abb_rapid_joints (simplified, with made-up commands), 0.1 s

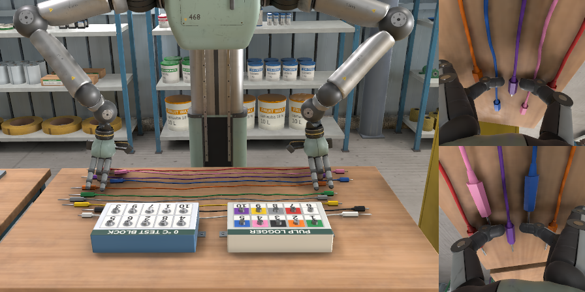R joints 57 74 -125 120 -27 -44 117, 227 -378 3, 8 -12 -99, 100 1 8, 22, tips 0 -20 128, 23 100 131, 0 20 131, -23 100 131. L joints 53 69 -122 122 -30 -49 123, 221 345 2, 9 12 -99, -100 -1 -9, 23, tips 0 21 128, 23 -100 131, 0 -19 131, -23 -101 131. Torso joints 881. Base. Camera 1563 67 671, -92 -3 -38, -3 100 -2
T_ROB_R: MoveAbsJ [56.7,73.7,-124.6,120.2,-27.2,-44.4,116.6], v10, fine, tool0;
T_ROB_R: g_MoveTo 22.4;
T_ROB_R: Set_thumb [0.0,-20.4,127.8];
T_ROB_R: Set_index [23.0,100.1,131.5];
T_ROB_R: Set_middle [0.0,19.7,130.5];
T_ROB_R: Set_ring [-23.0,100.1,131.5];
T_ROB_L: MoveAbsJ [53.2,69.2,-121.6,121.9,-30.3,-49.4,123.3], v10, fine, tool0;
T_ROB_L: g_MoveTo 22.9;
T_ROB_L: Set_thumb [0.0,21.2,128.3];
T_ROB_L: Set_index [23.0,-100.2,131.4];
T_ROB_L: Set_middle [0.0,-19.4,130.5];
T_ROB_L: Set_ring [-23.0,-100.6,131.0];
Set_torso [880.8];
Set_base [0.0,0.0,0.0];

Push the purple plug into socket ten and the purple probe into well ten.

T_ROB_R: MoveAbsJ [56.3,73.9,-124.9,120.3,-25.0,-45.0,115.2], v20, fine, tool0;
T_ROB_R: g_MoveTo 13.6;
T_ROB_R: Set_thumb [0.0,-16.7,128.6];
T_ROB_R: Set_index [23.0,102.9,128.8];
T_ROB_R: Set_middle [0.0,14.8,130.3];
T_ROB_R: Set_ring [-23.0,102.9,128.8];
T_ROB_L: MoveAbsJ [53.0,69.1,-121.7,121.5,-29.6,-49.3,122.8], v20, fine, tool0;
T_ROB_L: g_MoveTo 14.4;
T_ROB_L: Set_thumb [0.0,17.3,129.3];
T_ROB_L: Set_index [23.0,-102.3,129.3];
T_ROB_L: Set_middle [0.0,-14.7,130.5];
T_ROB_L: Set_ring [-23.0,-103.6,128.2];
Set_base [0.1,0.0,0.0];
